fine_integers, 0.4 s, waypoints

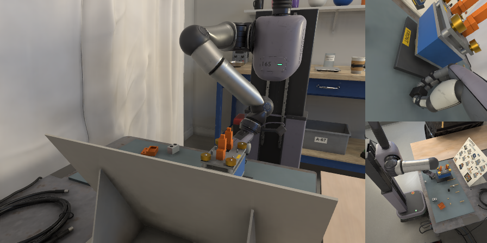R 362 -38 760, 0 0 -100, 86 -52 0, 14, tips 13 25 105, 20 51 106, 6 52 106, -8 33 55. Base. Camera 1098 141 1146, -85 -43 -31, -45 89 0
36156,-3819,76025,-27351,-15426,37,1351,1258,2510,10502,2009,5072,10639,590,5170,10591,-832,3336,5520,0,0,0

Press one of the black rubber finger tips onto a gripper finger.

36144,-3814,75996,-27429,-15474,23,0,1450,4581,9782,1814,4085,10230,518,4419,10179,-832,3336,5220,-1,-31,2
